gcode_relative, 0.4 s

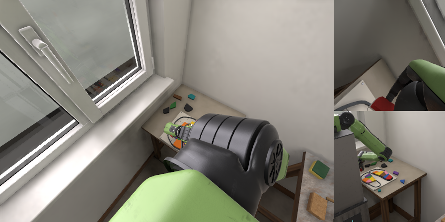R 301 -336 117, 10 -36 -93, 97 26 1, 10, tips 15 29 124, 16 65 125, 7 44 71, -10 40 63. Base. Head -49 56. Camera 96 -53 852, 37 -43 -82, -75 -66 0

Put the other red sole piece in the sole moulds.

G91 G1 X-6.2 Y5.0 Z-59.4 A1.9 B9.4 C-11.9 S0.0
